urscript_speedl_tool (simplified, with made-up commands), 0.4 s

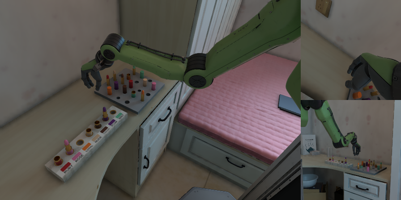R -198 485 607, 0 100 -1, -86 1 50, 21, tips 15 29 125, 24 65 125, 6 65 126, -10 40 66. Camera 601, 4 67 74, 100 -6 0

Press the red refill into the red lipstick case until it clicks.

speedl(in_tool([-0.241, 0.091, 0.015, -0.02, -0.01, 0.66]), a=5)
rq_move(200)
set_thumb([0.000, 0.000, 0.000])
set_index([0.000, 0.000, 0.000])
set_middle([0.000, 0.000, 0.000])
set_ring([0.000, 0.000, 0.000])
